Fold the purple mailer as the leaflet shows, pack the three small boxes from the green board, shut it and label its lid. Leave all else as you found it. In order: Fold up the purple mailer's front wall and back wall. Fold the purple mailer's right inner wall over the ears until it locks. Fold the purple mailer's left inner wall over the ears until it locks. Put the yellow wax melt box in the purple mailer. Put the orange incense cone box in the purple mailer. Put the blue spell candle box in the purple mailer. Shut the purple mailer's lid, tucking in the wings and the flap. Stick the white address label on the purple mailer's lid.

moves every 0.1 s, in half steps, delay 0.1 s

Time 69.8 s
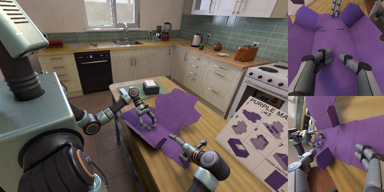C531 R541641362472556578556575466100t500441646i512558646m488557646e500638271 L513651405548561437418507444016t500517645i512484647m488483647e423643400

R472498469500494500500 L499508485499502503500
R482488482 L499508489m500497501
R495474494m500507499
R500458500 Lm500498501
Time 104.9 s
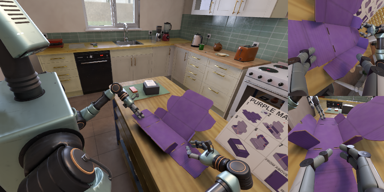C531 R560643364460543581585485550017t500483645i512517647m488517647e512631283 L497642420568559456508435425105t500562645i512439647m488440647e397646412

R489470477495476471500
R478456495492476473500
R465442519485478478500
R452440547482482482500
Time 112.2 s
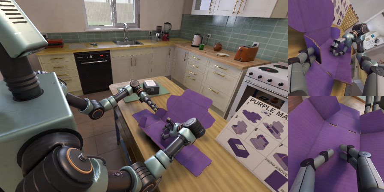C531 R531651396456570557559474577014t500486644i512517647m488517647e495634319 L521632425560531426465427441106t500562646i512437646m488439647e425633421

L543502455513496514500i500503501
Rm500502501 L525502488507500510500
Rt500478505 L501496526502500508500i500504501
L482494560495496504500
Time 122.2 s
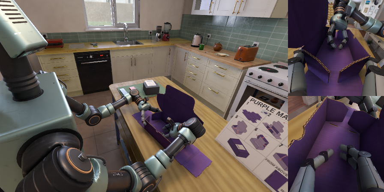C531 R531651396456570556559475577015t500485645i512517647m488516647e496634319 L518644416557525422420494440126t500579643i512419644m488420643e422638415

R498478496501500502500t500483504m500500499
R503454496504500503500t500487503m500499500
R511432486509502505500t500500499 L497502499
R519422471513504509500t500511497
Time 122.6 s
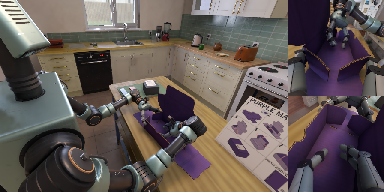C531 R532647396455570556559476577031t500469649i512517647m488517646e497633319 L518644417556525421420494440126t500579643i512420645m488421643e422638415

R527426454517504512500t500513497
R531426443520504515500t500510498
R521448457515504513500
R510476480
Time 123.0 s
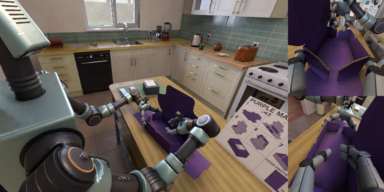C531 R537631388452559565563472572019t500481646i512517647m488516647e505632310 L518644417556525421420494440126t500579643i512420645m488420643e422638415

hold
hold
hold
hold
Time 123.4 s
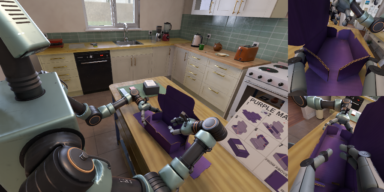C531 R538628385451556567565472571017t500483646i512517647m488516647e507631307 L518644417557525421420494440126t500579643i512420645m488420643e421638415

hold
R499502498
hold
hold
hold
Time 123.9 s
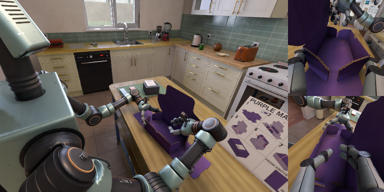C531 R538628385451556567565472571017t500483646i512517647m488516647e507631307 L518644417557525422420494440126t500579643i512420645m488420643e421638415

R508498474499508512500t500495500i500505500m500505500
R518496449499516525500t500487500i500512500m500513500
R525496437499518529500
R524498438497518530500
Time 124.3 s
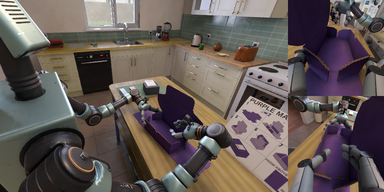C531 R541628379450551570572480566032t500475646i512524647m488524647e509632301 L518644417557525421420494440126t500579643i512420645m488420643e421638415

R524500440497516530500
R528504438499516529500
R541516436501512521500
R549532439503506512500
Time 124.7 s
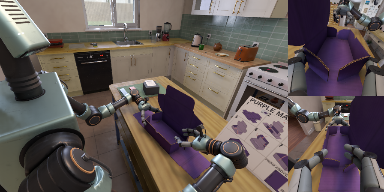C531 R547628366449542575582498557042t500470646i512528647m488529647e512631286 L518644416557525421420494440126t500579643i512420645m488420643e421638415

R546550456503502507500
R536562474504500503500
R513564505
R490554531
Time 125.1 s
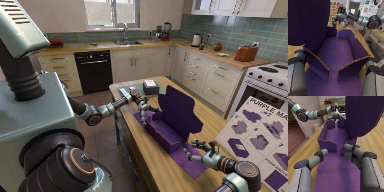C531 R556640358448537577583500556042t500470646i512528647m488529647e514628281 L518644416557525422420494440126t500579643i512420645m488420643e421638415

R472534549
R462514556
R460502559
R460498556i500501500
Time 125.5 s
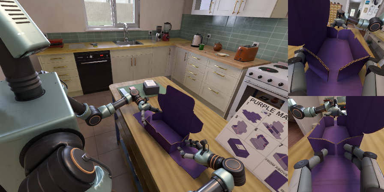C531 R551646368448537577583500556042t500470646i512528647m488529647e511632287 L518644417557525422420494440126t500579643i512420644m488420643e421638415

R463498553i500502500 Lm500501499
R465498548i500502500 Lm500502499
R471498541i500502500 Li500515506m500502499
R474498534i500502500 Lt500488504m500505500
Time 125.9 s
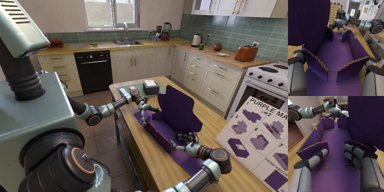C531 R544646378448538577583500556042t500470646i512528646m488529647e506635293 L518644417557525422420494440126t500577644i512418644m488418640e421638415

R483498521 Lm500507502
Rt500500499 Lm500509504
Lm500510506
hold
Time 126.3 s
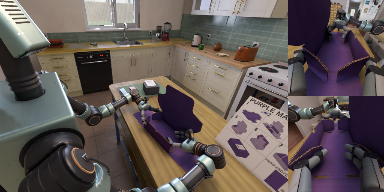C531 R541646382448538577583500556042t500470645i512529646m488529647e504636297 L518644417557525422420494440126t500577643i512419644m488420640e421638415

Rt500499500
hold
R498496501
hold
Rt500499501
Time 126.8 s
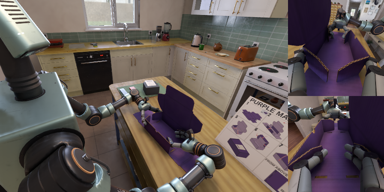C531 R541646382448537577583500556042t500470645i512529646m488529647e504636297 L518644417557525422420494440126t500577643i512420644m488420642e421638415

hold
Rt500499501
hold
R497504504
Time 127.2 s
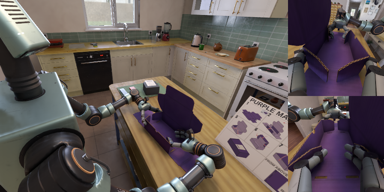C531 R541646382448538577583500556043t500470646i512529646m488529647e504636297 L518644417557525422420494440126t500577643i512420644m488420642e421638415

R494512505502502499500
R492520506504500494500
R493524503507496488500i500501501
R495526503511492481500
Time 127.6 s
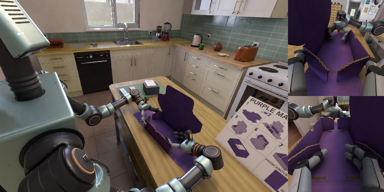C531 R541649383449537578583496556043t500469646i512529646m488529647e503637297 L518644417557525422420494440126t500577643i512420644m488420642e421638415

R497526499513490481500
R498518496510492484500t500500499
R498512496
Ri500500499
